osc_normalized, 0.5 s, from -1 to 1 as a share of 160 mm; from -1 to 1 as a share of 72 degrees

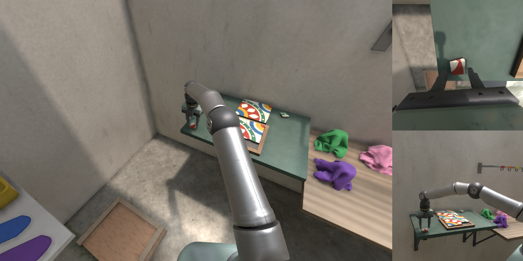R 718 209 43, 0 0 -100, -35 -94 0, 50. Camera 15 154 665, 72 4 -70, 5 -100 0

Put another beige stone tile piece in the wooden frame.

[0.008, -0.006, -0.061, 0.006, 0.001, 0.007, 0.10]
